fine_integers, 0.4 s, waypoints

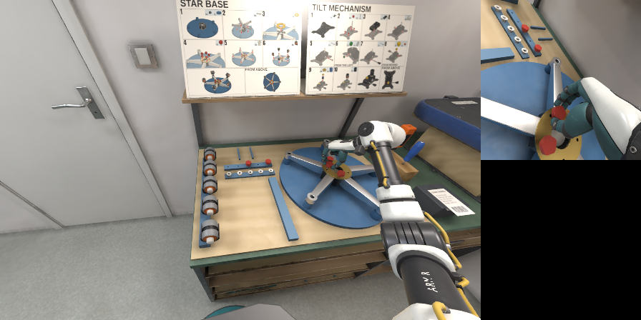R 558 -517 126, 0 0 -100, 92 40 0, 21, tips 15 28 124, 23 63 125, 6 64 126, -10 43 56, -22 42 51. Base. Head -13 35. Camera 139 -25 608, 72 -18 -67, -22 -98 2
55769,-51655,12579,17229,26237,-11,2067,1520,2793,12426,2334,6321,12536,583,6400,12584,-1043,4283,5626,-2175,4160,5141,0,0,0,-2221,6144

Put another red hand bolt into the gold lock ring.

55778,-51526,11525,17234,26231,-19,579,1513,3220,12328,2349,6166,12477,582,5901,12385,-1042,4228,5745,-2118,4069,5171,5,17,0,-2221,6144
